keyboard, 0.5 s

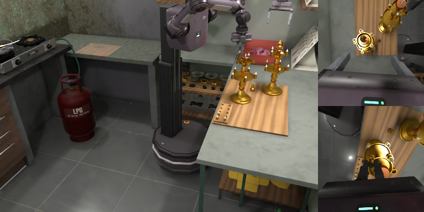R 466 664 1710, 0 100 0, 100 0 -1, 15. L 724 528 1846, -16 93 -32, -90 0 44, 110. Base. Camera 1763, -2 51 86, 100 4 0

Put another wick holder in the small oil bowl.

R> d1 f19 w1 z15
